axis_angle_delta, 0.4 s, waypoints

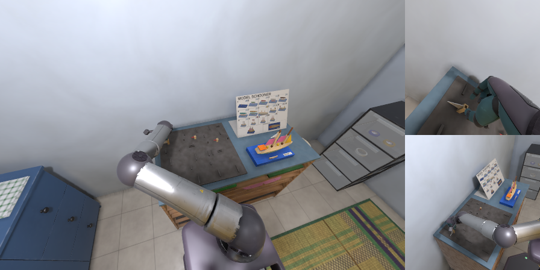R 717 191 84, 5 0 -100, 100 -2 5, 12, tips 15 27 124, 15 66 125, 6 43 74, -10 40 66, -22 39 60. Base. Head -16 47. Camera 36 134 812, 64 -19 -74, -27 -96 1

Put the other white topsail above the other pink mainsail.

position: -0.1 -0.3 -3.1; rotation: -0.15 0.24 -0.96 0.6; gripper: 1.2; thumb: 0.0 0.0 0.0; index: -0.1 0.0 0.0; middle: 0.0 0.0 0.0; ring: 0.0 0.0 0.0; little: 0.0 0.0 0.0
